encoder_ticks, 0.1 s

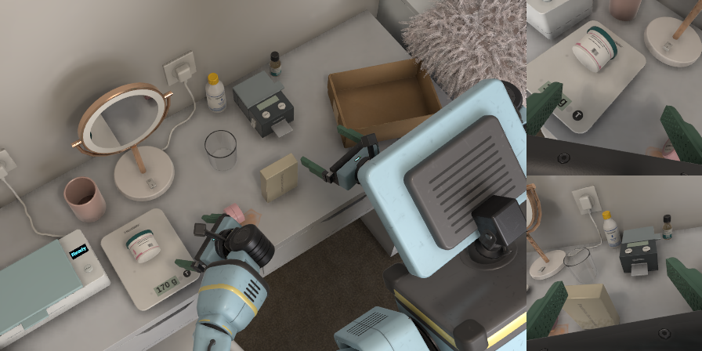R joints 121 13 -90 115 -164 90 91, 571 52 205, 93 20 -32, 20 -98 -4, 110. L joints -29 112 56 123 -136 76 94, 564 408 132, 65 37 -67, 50 -87 0, 110. Torso joints 301. Camera -57 564 1606, 41 -22 -89, -54 -84 -3
3420,2196,1030,3356,176,3069,3085,110,1715,3327,2685,3451,502,2908,3121,110,301

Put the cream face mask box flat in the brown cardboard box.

3462,2077,934,3253,210,3104,3194,110,1715,3326,2685,3451,501,2908,3121,110,301
